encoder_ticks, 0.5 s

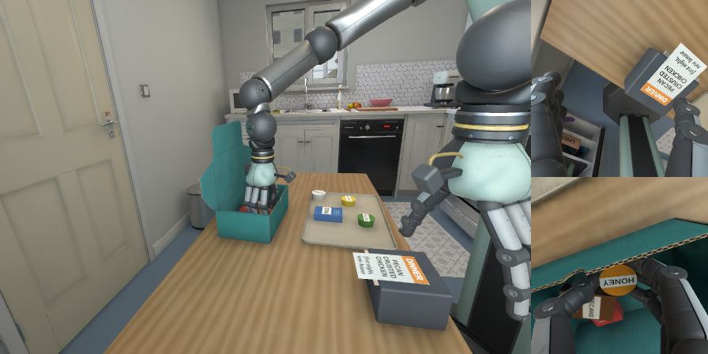R joints 57 29 -84 55 -64 -17 72, 569 -265 46, 0 -1 -100, 78 62 -1, 40, tips 0 -31 145, 23 11 147, 0 27 146, -23 18 146. L joints 3 5 -18 107 17 -109 92, 457 163 158, 0 0 -100, 0 -100 0, 126, tips 0 76 145, 23 -74 147, 0 -74 147, -23 -74 147. Torso joints 830. Base. Camera 762 340 359, -30 -90 -32, -94 33 -4
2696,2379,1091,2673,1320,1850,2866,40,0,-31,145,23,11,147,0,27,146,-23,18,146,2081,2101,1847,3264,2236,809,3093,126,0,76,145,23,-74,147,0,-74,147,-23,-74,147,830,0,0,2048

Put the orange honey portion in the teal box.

2681,2352,1083,2615,1350,1863,2834,42,0,-32,145,23,12,147,0,28,146,-23,19,147,2082,2100,1847,3263,2236,809,3092,126,0,76,145,23,-74,147,0,-74,147,-23,-74,147,830,0,0,2048
